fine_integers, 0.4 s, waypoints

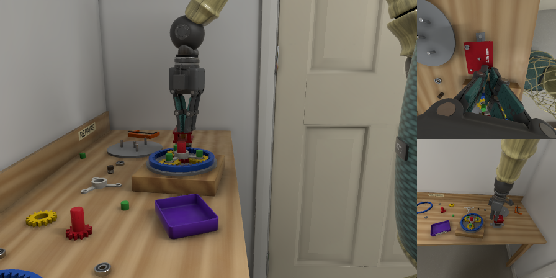R 649 -236 96, 1 6 -100, -99 15 0, 6. Camera 392 642 295, 21 -94 -25, -98 -22 0
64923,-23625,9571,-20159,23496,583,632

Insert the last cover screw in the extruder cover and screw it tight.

66013,-24528,9446,-7173,30093,172,0
